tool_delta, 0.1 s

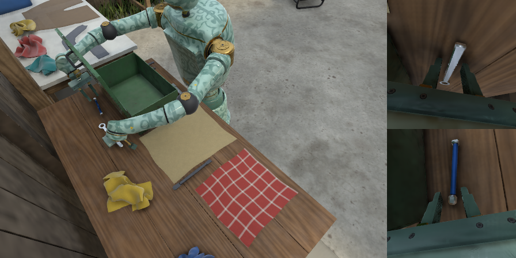R -562 830 832, 48 80 -37, -71 9 -70, 36. L -383 844 565, -37 85 37, -70 1 -71, 36. Base. Camera 863, -2 81 59, 100 2 0

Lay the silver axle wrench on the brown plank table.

L500500503500501501500 B500500500
